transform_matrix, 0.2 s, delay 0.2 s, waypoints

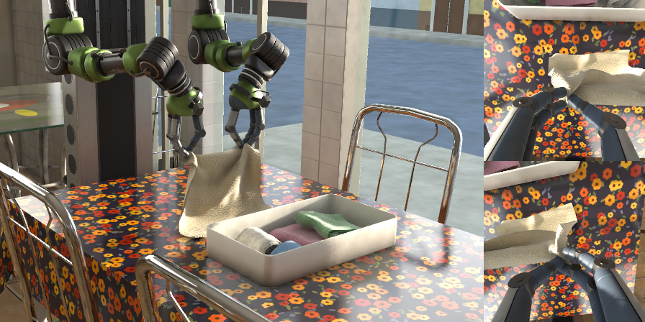R 457 -59 970, 0 0 -100, 0 -100 0, 0, tips 0 -7 144, 12 6 146, -12 -4 144. L 458 113 970, 1 0 -100, 0 -100 0, 1, tips 0 14 144, 12 -5 144, -12 -4 147. Base. Camera 1882 -880 1391, -79 55 -26, 57 82 2
right matrix: 1.000 -0.004 0.001 0.457 -0.004 -1.000 0.000 -0.059 0.001 0.000 -1.000 0.970; gripper: 0.000; thumb: 0.000 -0.007 0.144; index: 0.012 0.006 0.146; middle: -0.012 -0.004 0.144
left matrix: 1.000 -0.002 0.005 0.458 -0.002 -1.000 -0.001 0.113 0.005 0.001 -1.000 0.970; gripper: 0.001; thumb: 0.000 0.014 0.144; index: 0.012 -0.005 0.144; middle: -0.012 -0.004 0.147
base: 0.000 0.000 0.000

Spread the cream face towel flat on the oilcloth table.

right matrix: 0.998 0.004 0.067 0.430 0.004 -1.000 -0.003 -0.054 0.067 0.003 -0.998 0.940; thumb: 0.000 0.016 0.130; index: 0.012 -0.015 0.135; middle: -0.012 -0.018 0.135
left matrix: 0.998 -0.004 0.058 0.431 -0.004 -1.000 0.000 0.119 0.058 0.000 -0.998 0.940; gripper: 0.000; thumb: 0.000 -0.012 0.131; index: 0.012 0.011 0.136; middle: -0.012 0.017 0.135
